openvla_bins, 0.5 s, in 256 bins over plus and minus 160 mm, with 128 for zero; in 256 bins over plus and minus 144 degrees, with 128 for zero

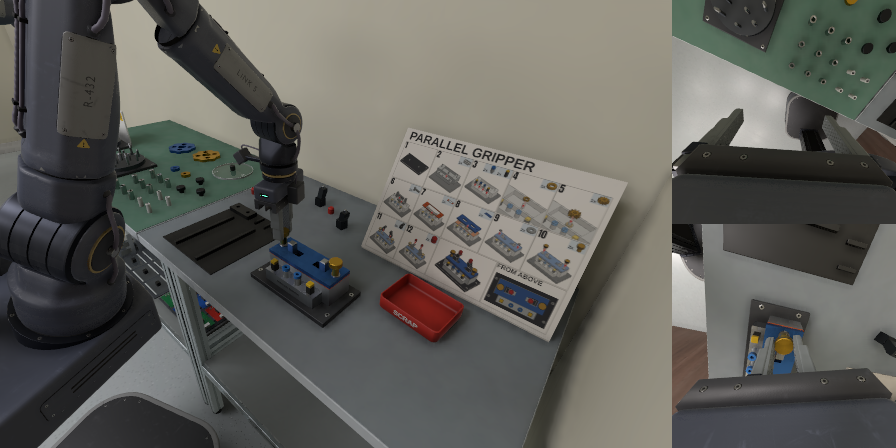R -110 13 710, -4 85 53, 38 -48 79, 24. L -698 -279 894, -4 85 53, 94 21 -28, 110. Base. Camera 494, 4 -85 -53

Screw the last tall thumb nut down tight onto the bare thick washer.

128 128 128 126 173 156 0 128 128 128 128 128 128 255 128 128 128
